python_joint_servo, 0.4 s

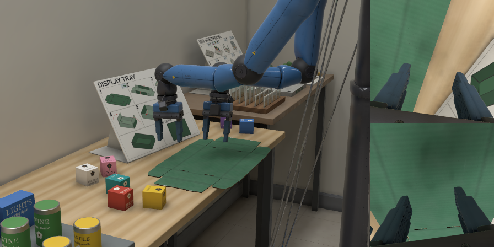R joints -28 -5 103 12 -90 -53, 379 -9 74, 4 25 -97, -99 15 0, 62. L joints -24 28 60 1 -91 -74, 538 4 70, -6 1 -100, 99 -15 -6, 62. Torso joints 782. Base. Camera 143 1829 653, 18 -95 -27, -98 -18 0
right.servo_j([-0.481, -0.080, 1.793, 0.202, -1.563, -0.929])
right.gripper.move(0.062)
left.servo_j([-0.426, 0.483, 1.050, 0.014, -1.589, -1.293])
left.gripper.move(0.062)
torso.move(0.782)
base.move(0.000, 0.000, 0.000)

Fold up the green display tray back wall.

right.servo_j([-0.486, -0.088, 1.806, 0.200, -1.563, -0.921])
left.servo_j([-0.428, 0.469, 1.080, 0.013, -1.601, -1.290])
base.move(-0.036, 0.010, -0.093)
